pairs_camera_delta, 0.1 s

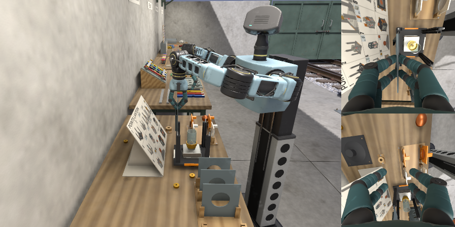R 104 -164 1367, 0 92 39, 99 6 -15, 45, tips 19 -31 131, 19 31 131, -19 31 131, -19 -31 131. L 34 -38 1058, -2 90 43, 100 3 -3, 0, tips 19 5 130, 19 -7 131, -19 -7 131, -19 6 130. Base. Camera 676, 0 -92 -39

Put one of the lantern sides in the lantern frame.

R: position x=+0 y=+0 z=+0 rotation rx=+0.1 ry=+0.0 rz=+0.0 grip=+1 thumb thumb_x=+0 thumb_y=+0 thumb_z=+0 index index_x=+0 index_y=+1 index_z=+0 middle middle_x=+0 middle_y=+1 middle_z=+0 ring ring_x=+0 ring_y=-1 ring_z=+0 | L: position x=+1 y=+25 z=+18 rotation rx=-2.5 ry=-0.1 rz=+0.2 thumb thumb_x=+0 thumb_y=-19 thumb_z=-11 index index_x=+0 index_y=+28 index_z=-19 middle middle_x=+0 middle_y=+28 middle_z=-19 ring ring_x=+0 ring_y=-27 ring_z=-18 | base forward=+0 left=+0 turn_left=+0.0
